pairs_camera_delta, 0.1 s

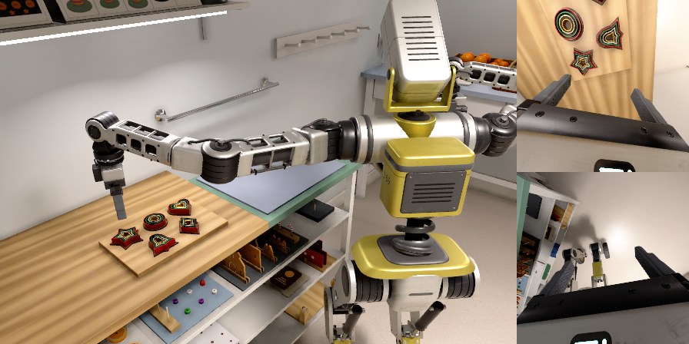R 607 -139 1348, 3 88 46, 100 -4 1, 110. L -356 79 1037, 2 88 47, 35 43 -83, 110. Base. Camera 722, -3 -88 -47

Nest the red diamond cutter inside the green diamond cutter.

done
